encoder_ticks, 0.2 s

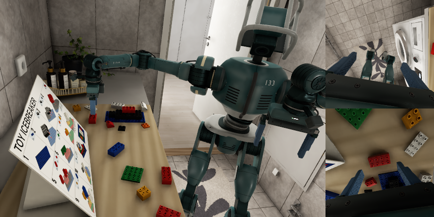R joints 95 104 -89 87 -92 95 44, 275 -645 83, 1 -1 -100, -87 -48 0, 82. L joints 116 26 -94 94 -66 96 -112, 438 79 222, 0 0 -100, 0 -100 0, 110. Torso joints 371. Base. Camera 1032 -122 562, -86 -23 -45, -31 94 12
3124,3233,1039,3035,1003,3130,2543,82,3371,2345,976,3112,1296,3139,772,110,371,0,0,2048

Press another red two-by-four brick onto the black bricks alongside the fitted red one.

3112,3219,1020,3008,1011,3107,2531,82,3371,2345,976,3112,1296,3139,772,110,371,0,0,2048
